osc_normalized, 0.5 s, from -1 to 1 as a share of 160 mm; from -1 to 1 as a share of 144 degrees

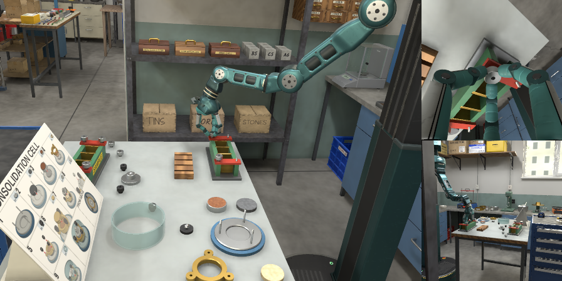R 565 -151 933, -20 -4 -98, -95 -23 20, 21, tips 0 -17 151, 17 10 151, -17 10 151. Base. Camera 569 1231 1538, 0 -91 -42, -100 -3 7

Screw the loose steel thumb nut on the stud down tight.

[-0.008, -0.004, -0.006, -0.006, 0.001, 0.015, 0.66, 0.000, -0.107, 0.051, 0.163, 0.079, 0.089, -0.160, 0.087, 0.096, 0.000, 0.000, 0.000]
